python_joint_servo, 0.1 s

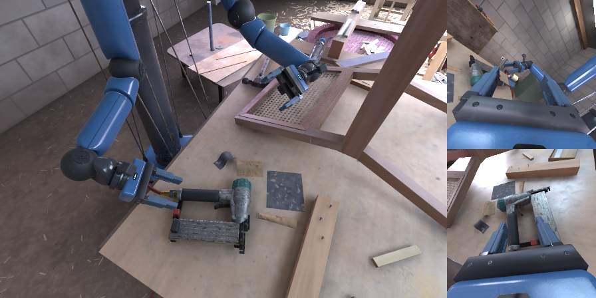R joints 68 -7 95 57 -93 92, 362 -420 129, 75 37 -55, 39 -92 -9, 60. L joints -7 23 48 95 -100 109, 490 -54 242, -25 -96 14, -76 28 58, 88. Torso joints 720. Camera 629 -611 647, -33 56 -76, 88 47 -3
right.servo_j([1.192, -0.122, 1.658, 0.990, -1.620, 1.607])
right.gripper.move(0.060)
left.servo_j([-0.118, 0.407, 0.846, 1.666, -1.740, 1.897])
left.gripper.move(0.088)
torso.move(0.720)

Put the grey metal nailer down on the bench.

right.servo_j([1.208, -0.106, 1.669, 0.990, -1.650, 1.621])
